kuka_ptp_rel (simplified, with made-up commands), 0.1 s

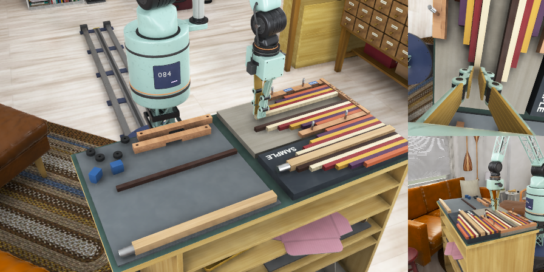R joints -19 37 123 1 20 -76, 624 201 60, -1 0 -100, 100 8 -1, 14. Torso joints 100. Camera 1735 -456 927, -74 29 -61, 37 93 0

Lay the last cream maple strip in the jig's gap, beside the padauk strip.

PTP_REL {A1 -0.10, A2 0.09, A3 0.06, A4 -0.27, A5 -0.10, A6 0.36}
GRIP(23.9)
